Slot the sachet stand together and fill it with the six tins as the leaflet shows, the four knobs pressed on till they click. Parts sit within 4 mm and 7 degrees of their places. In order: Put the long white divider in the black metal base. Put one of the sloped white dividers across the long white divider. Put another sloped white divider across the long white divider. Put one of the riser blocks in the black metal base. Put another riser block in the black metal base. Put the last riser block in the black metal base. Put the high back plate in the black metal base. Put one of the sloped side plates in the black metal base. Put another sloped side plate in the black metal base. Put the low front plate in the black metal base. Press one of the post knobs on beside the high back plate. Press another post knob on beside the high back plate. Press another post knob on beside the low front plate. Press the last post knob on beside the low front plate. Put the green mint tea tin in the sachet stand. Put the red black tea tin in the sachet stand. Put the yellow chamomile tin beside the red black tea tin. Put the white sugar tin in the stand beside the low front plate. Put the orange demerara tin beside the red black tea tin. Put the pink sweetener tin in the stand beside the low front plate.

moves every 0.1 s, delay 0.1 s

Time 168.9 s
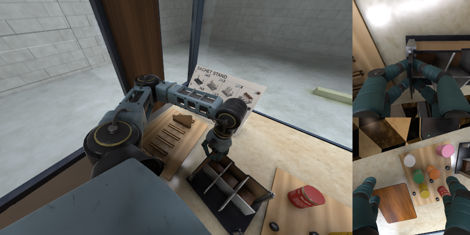C545 R607559203500600500443500582112t519434631i519566631m481566631r481434631e571516137 L537612309499600501561502421000t519506630i519493631m481493631r481507631e473562349 E555545

L498527499
L498519499
L499510500500500500500
L499503500
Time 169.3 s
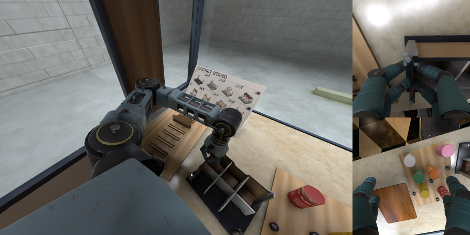C545 R607559203500600500443500582112t519434631i519566631m481566631r481434631e571516137 L537619308499600501561502421000t519506630i519493631m481493631r481507630e473564348 E555545

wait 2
L499501500t500487493i500522487m500523486r500477486
L499500500t500495498i500508496m500508496r500492496
Lt500501500i500499500m500499500r500501500
L499498500t500503500i500497500m500497500r500503500
L499486500t500505500i500495500m500495500r500505500
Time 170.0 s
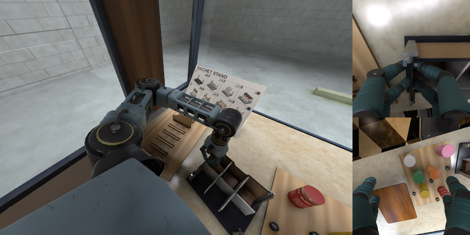C545 R607559203500600500443500582112t519434631i519566631m481566631r481434631e571516137 L537619309499600501561502421002t519508630i519490631m481491631r481509631e473564348 E555545

L498471501t500517500i500483500m500483500r500517500
L496453509500505500500i500485500
L491444522500513500500t500511500i500490500m500489500r500511500
L484456543500526500500
